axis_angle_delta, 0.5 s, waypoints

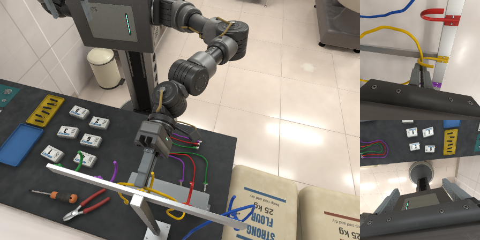R 314 -42 466, 0 0 -100, 0 -100 0, 110. L 823 316 423, 98 -14 -17, 15 -18 97, 5. Base. Camera 953 410 879, -55 -6 -83, -14 99 2

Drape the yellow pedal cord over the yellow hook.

right position: 0.0 0.0 0.0
left position: 0.0 -0.1 0.0; gripper: 2.6
base: 0.0 0.0 0.0
